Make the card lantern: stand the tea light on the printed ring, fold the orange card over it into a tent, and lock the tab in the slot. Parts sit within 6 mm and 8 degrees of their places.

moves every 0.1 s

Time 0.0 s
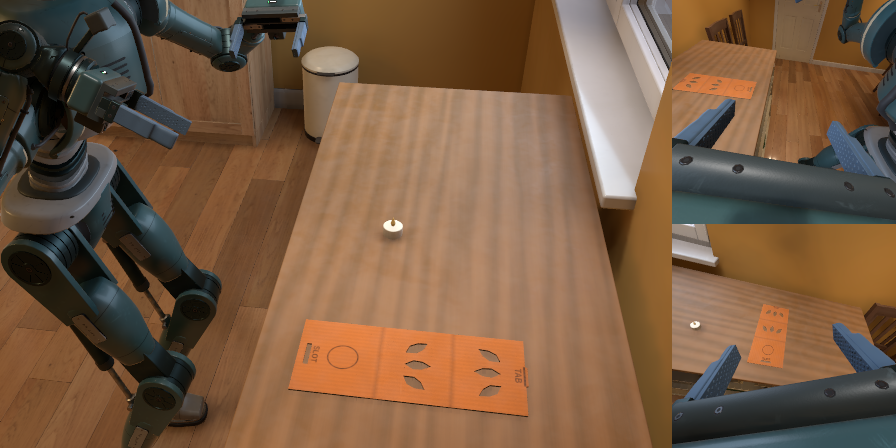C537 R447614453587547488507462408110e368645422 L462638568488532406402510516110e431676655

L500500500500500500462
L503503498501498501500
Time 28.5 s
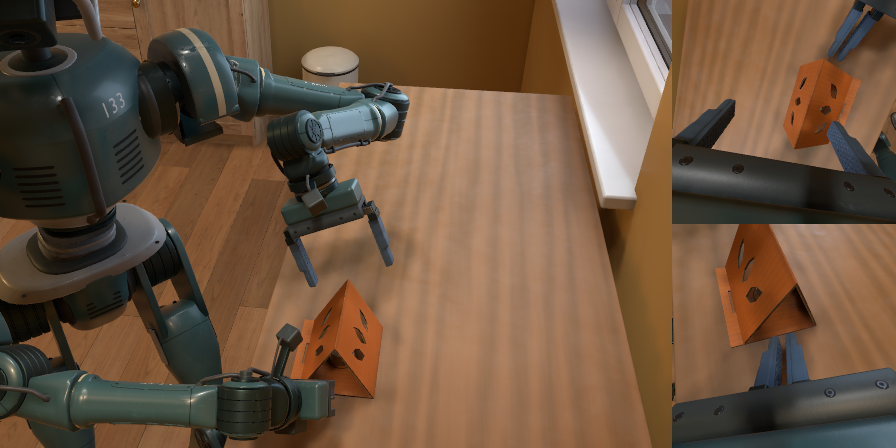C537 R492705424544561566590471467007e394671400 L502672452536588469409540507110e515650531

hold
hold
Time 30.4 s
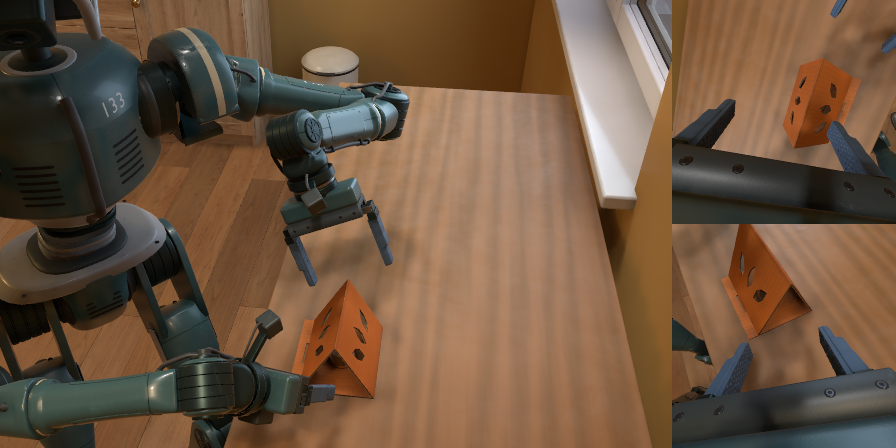C537 R484695418548565559586480453084e385671393 L501672452537588469409540507110e515650531

R498497499500501501500
hold
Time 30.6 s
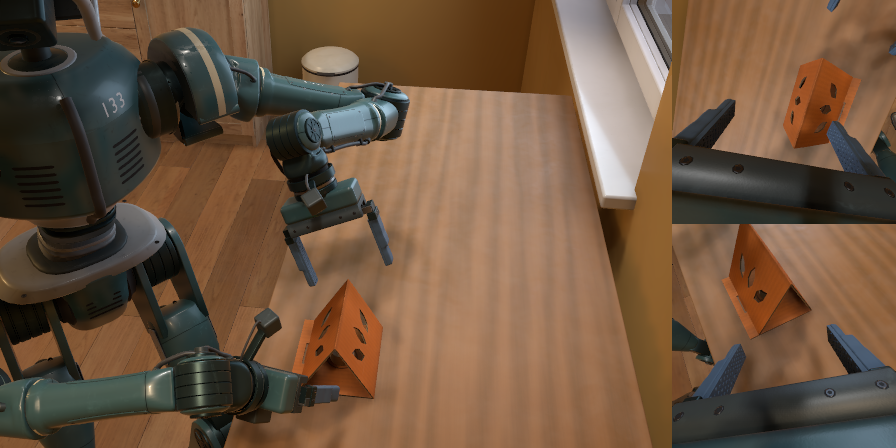C537 R484695418548566558586480452102e385670392 L501672452537588469409540507110e515650531

hold
R500500500
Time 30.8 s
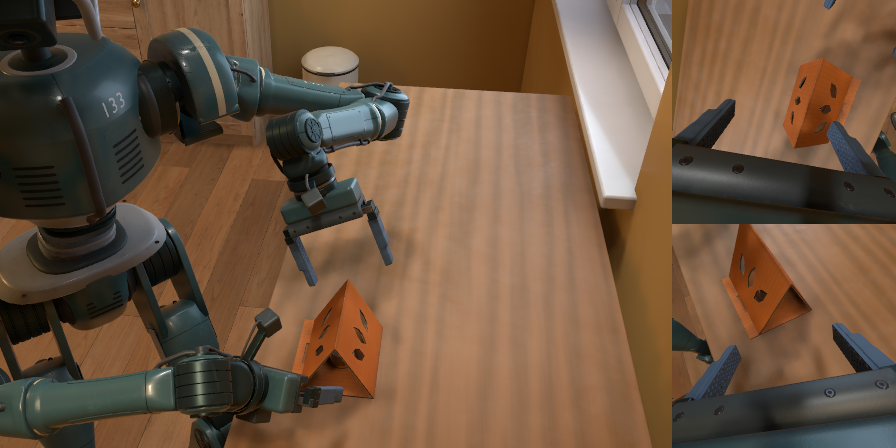C537 R484695418548566558586481452110e385670392 L501672452537588469409540507110e515650531

hold
hold
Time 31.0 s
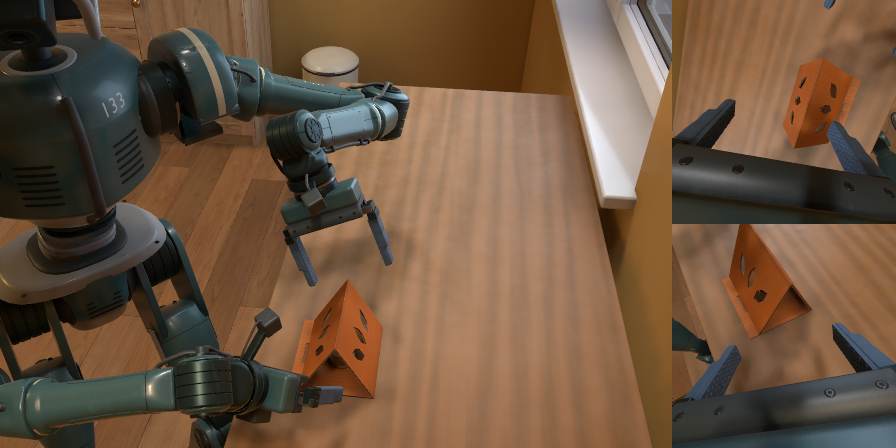C537 R484695418548566558586481452110e385670392 L501672452537588469409540507110e515650531

hold
hold
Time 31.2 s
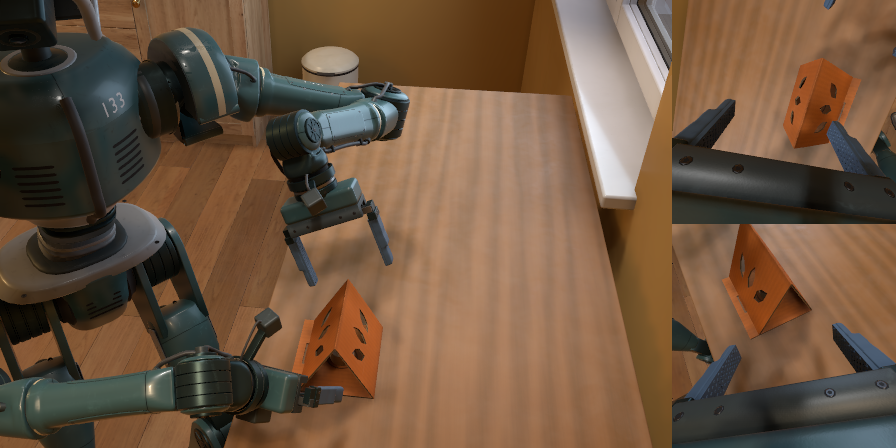C537 R484695418548566558586481452110e385670392 L501672452537588469409540507110e515650531

hold
hold
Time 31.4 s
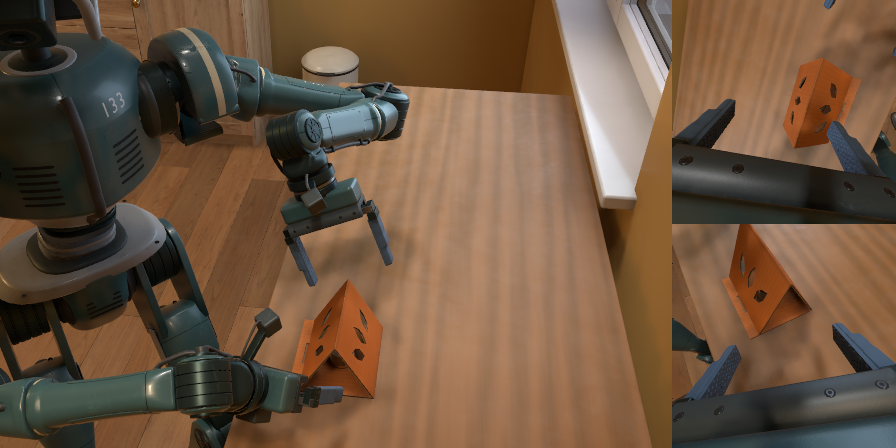C537 R484695418548566558586481452110e385670392 L501672452537588469409540507110e515650531

done
